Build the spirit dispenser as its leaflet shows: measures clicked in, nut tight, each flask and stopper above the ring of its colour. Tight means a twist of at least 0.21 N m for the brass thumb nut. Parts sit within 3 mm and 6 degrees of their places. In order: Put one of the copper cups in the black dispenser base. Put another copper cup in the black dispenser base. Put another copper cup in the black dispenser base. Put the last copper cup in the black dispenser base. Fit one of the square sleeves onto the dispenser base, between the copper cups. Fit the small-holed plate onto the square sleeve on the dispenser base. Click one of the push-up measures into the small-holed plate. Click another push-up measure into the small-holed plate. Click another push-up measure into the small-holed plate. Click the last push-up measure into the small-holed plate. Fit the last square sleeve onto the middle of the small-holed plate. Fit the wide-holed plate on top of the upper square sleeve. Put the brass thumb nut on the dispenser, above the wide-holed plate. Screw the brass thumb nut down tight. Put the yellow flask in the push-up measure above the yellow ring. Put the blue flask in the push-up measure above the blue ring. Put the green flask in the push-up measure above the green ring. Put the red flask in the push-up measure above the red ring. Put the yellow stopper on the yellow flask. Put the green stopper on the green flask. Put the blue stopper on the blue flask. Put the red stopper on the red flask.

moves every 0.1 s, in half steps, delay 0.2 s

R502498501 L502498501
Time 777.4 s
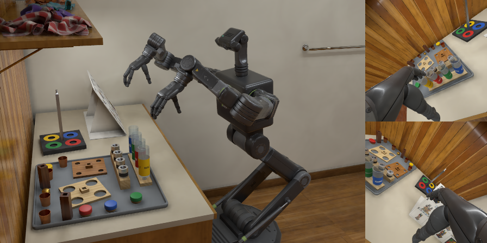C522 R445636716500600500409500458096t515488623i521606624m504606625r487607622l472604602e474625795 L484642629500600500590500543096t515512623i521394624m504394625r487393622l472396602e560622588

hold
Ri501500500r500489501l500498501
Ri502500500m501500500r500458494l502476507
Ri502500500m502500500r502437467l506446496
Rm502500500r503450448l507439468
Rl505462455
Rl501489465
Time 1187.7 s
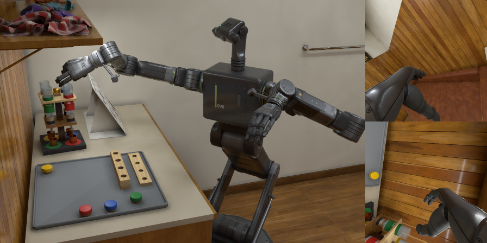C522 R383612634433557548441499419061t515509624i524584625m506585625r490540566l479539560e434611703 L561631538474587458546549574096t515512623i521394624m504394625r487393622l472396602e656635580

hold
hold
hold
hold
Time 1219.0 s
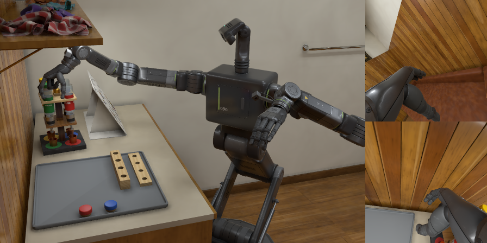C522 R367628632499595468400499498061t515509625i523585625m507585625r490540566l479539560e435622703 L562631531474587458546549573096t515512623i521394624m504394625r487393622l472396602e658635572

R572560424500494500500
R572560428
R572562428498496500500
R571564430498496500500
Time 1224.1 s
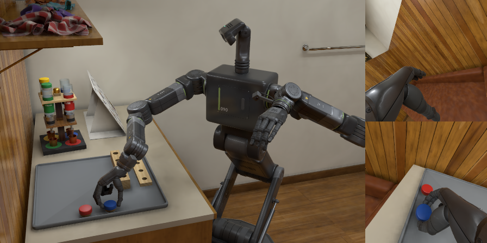C522 R436701550506594467402500482042t515517625i523574625m507574625r490540566l478539559e454652650 L562631530473587458546550574096t515512623i521394624m504394625r487393622l472396602e658635572

Rt500505499i500498500m500499500r500500499
Rt501515498i499495499m500496499r500500497l501500498
Rt501523495i499490498m499493497
Rt501522495m499491497r500500497l501501497
Rt501523494i499487497m499488496r500500497
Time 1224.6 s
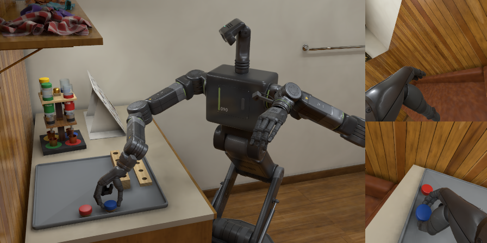C522 R436701550506594467402500483040t515518625i524573626m507573626r490540565l478539559e454652650 L562631530473587458546550573096t515512623i521394624m504394625r487393622l472396602e658635572

Rt502522495r500500497l500500498
Rr500500497l500500498
Rr500500497l500500498
hold
R499492504m500489497r500501497l500501498
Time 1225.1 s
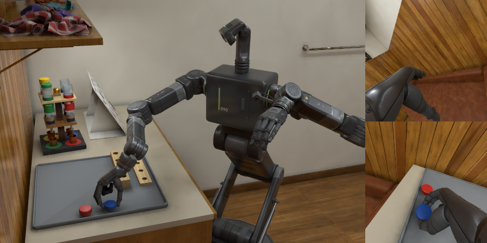C522 R436701550506594467402500483038t515520624i524572625m506572625r490540561l479540555e454652650 L562631530473587458546550574096t515512623i521394624m504394625r487393622l472396602e658635572

R499470506
R494444513
R481426536t501522495r499501499l500501498
R468420564
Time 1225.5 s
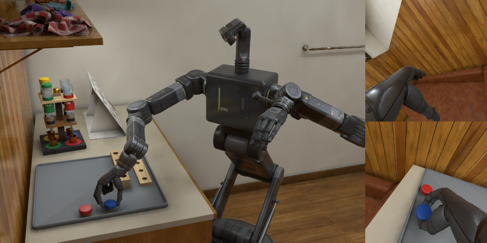C522 R435698551506594467402500482038t515520624i524572625m506572625r490541557l478541552e452650651 L562631530473587458546549574096t515512623i521394624m504394625r487393622l472396602e658635572

R459420584500502500500e448464574
R456424589500504500500r500501499e452464579
R457426587500504500500e460466576
R457426587500504498500e466470574
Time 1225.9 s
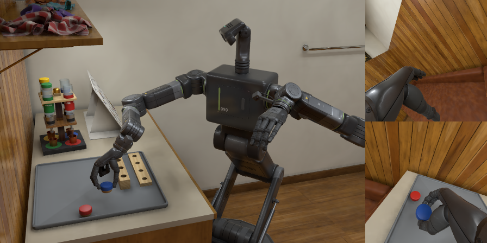C522 R430685561505594466401499483038t515520624i524572625m506572625r490542557l478542551e445645661 L562631530473587458546550573096t515512623i521394624m504394625r487393622l472396602e658635572

R457424585500506498500e473468571
R457426585500508498500e477468570
R457424585500510500500
R457424585500510500500
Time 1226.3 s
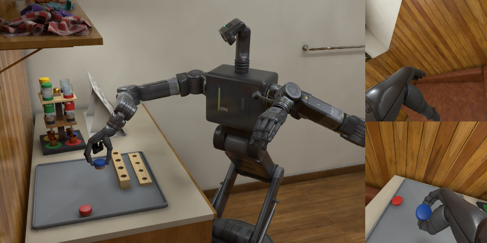C522 R422670578504594466401500487038t515520624i524572625m506572625r490542556l478542551e438639676 L562631531473587458546550573096t515512623i521394624m504394625r487393622l472396602e658635572

R459424584502510500500
R459424586502512500500
R459424586500514500500
R457426587500516500500
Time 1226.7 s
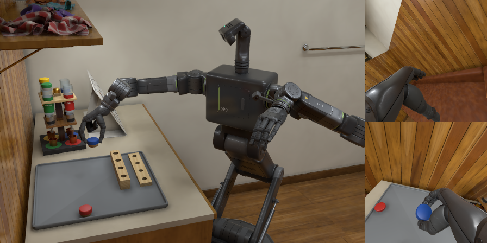C522 R413656595502594465400499494038t515520624i524572625m506572625r490542556l478542551e435633689 L562631531473587458546550573096t515512623i521394624m504394625r487393622l472396602e658635572

R457430587500516500500
R456434589500518500500e502474549
R454438593500520500500e504476551
R454442595500520500500e504480545
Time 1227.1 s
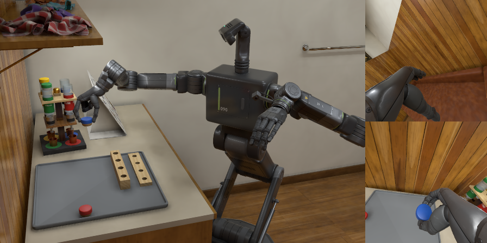C522 R404641612498594465400499504038t515520624i524572625m506572625r490542556l478542551e434628700 L562631531473587458546550573096t515512623i521394624m504394625r487393622l472396602e658635572

R453450597502522498500e506486545
R453454597502524500500
R451458601500526500500
R451464603500526500500
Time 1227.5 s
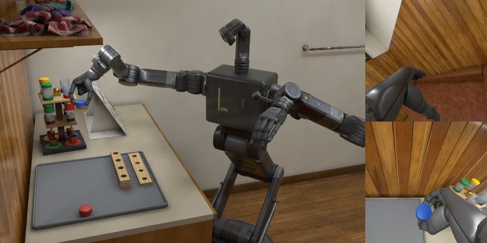C522 R394630631494594466402500518038t515520624i524572625m506572625r490542556l478542551e435624710 L562631531473587458546549573096t515512623i521394624m504394625r487393622l472396602e658635572

R450470605500528500500
R450474605500528500500
R451478603502530500500
R451480603502532500500
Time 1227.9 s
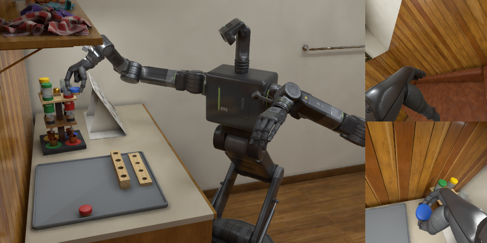C522 R384623651488594468407500536038t515520624i524572625m506572625r490542556l478542551e437623718 L562631531473587458546550573096t515512623i521394624m504394625r487393622l472396602e658635572

R451484603502534500500
R450488605500536502500
R450492605500538502500
R450494605500538500500
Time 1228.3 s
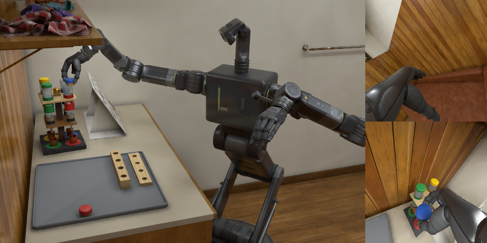C522 R372619675481594472418501557038t515520624i524572625m506572625r490542556l478542551e439623724 L562630531473587458546550573096t515512623i521394624m504394625r487393622l472396602e658635572

R453496601502538500500
R456500593502536500500
R467502568502530502500
R478504546500522502500
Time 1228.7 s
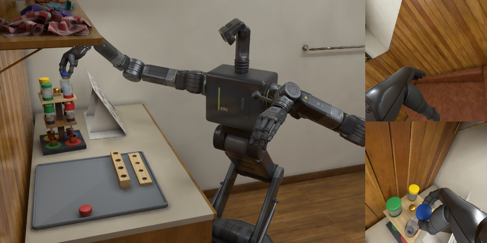C522 R363618694475594477433501574038t515520624i524572625m506572625r490542556l478542551e439622725 L562630531473587458546550573096t515512623i521394624m504394625r487393622l472396602e658635572

R489502521
R497500506
R502500498502500500500
hold
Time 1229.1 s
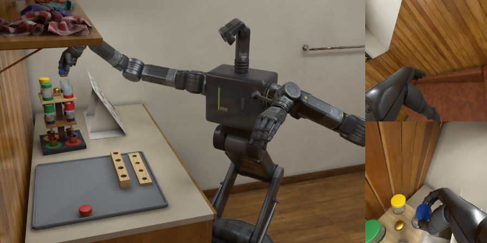C522 R357620705472594481446501584038t515520624i524572625m506572625r490542556l478542551e439622725 L562630531473587458546550573096t515512623i521394624m504394625r487393622l472396602e658635572

hold
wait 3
R502496496
R505496495t503522495i498488497m500488496r500501500
hold
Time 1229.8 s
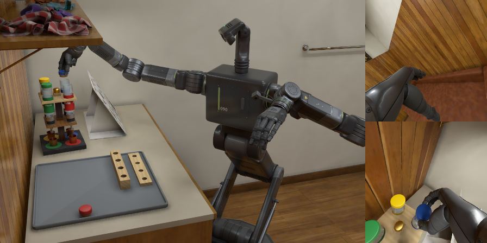C522 R357620705472594481446500584038t515520624i524572625m506572625r490542556l478542551e439622725 L562630531473587458546550573096t515512623i521394624m504394625r487393622l472396602e658635572

hold
hold
R502504498
R502512496500500498500
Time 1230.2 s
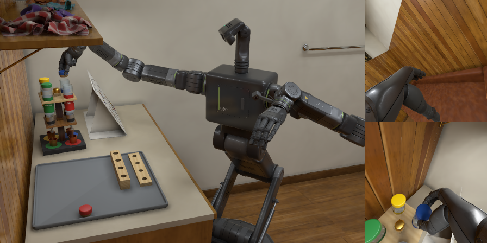C522 R358620705472594481446500584038t516519625i523572625m506572625r490543556l478542551e439622725 L562630531473587458546550573096t515512623i521394624m504394625r487393622l472396602e658635572

R504516499
R504516499t500523495
R502516498
R502518498
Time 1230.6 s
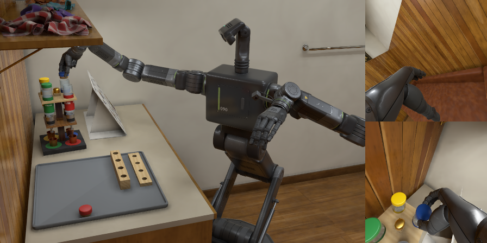C522 R358622704473594482446501584038t516519625i523572625m506572625r490543556l478542551e439623725 L562630531473587458546550573096t515512623i521394624m504394625r487393622l472396602e658635572

R502516498
R502512498
hold
hold
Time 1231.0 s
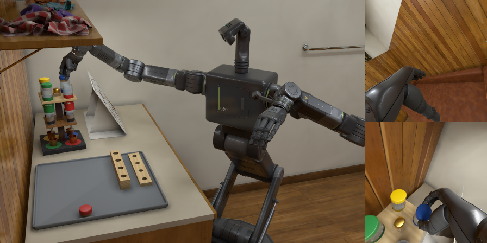C522 R358627704473594482446501584038t515519625i523572625m506572625r490543556l478542551e440624728 L562630531473587458546550573096t515512623i521394624m504394625r487393622l472396602e658635572

R502500498
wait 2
Rt501512498i499494499m500494498
R502500498500498500500t499500500i500499500m500499500
Rt500499500i500501500m500501500
R500498498t500499500i500502500m500502500
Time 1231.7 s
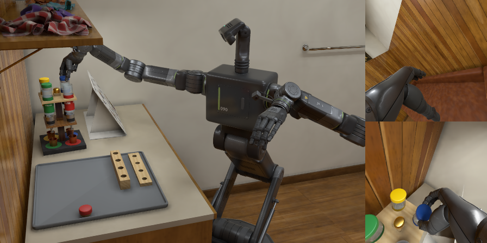C522 R358627704472594482446501584038t515519625i523572625m506572625r490543556l478542551e440624728 L562630531473587458546550573096t515512623i521394624m504394625r487393622l472396602e658635572

R500496498t500499500i500502500m500502500
Rt500498500i500503500m500503500
Rt500492500i500508500m500508500r500498503l500499503
Rt500492499i500509500m500510500r500499503
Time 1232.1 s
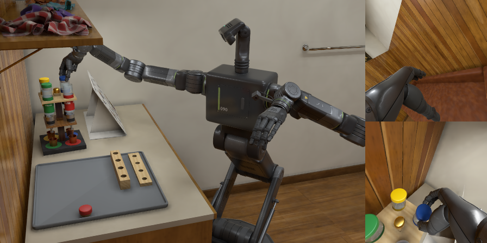C522 R358627704473594481445501584043t515516625i524575625m506575625r490543556l478542551e440624728 L562630531473587458546550573096t515512623i521394624m504394625r487393622l472396602e658635572

Ri500507500r500498506l501498506
Rt500498500r500500504l500499503
Rr500499502
R502486498r500500502l500500502
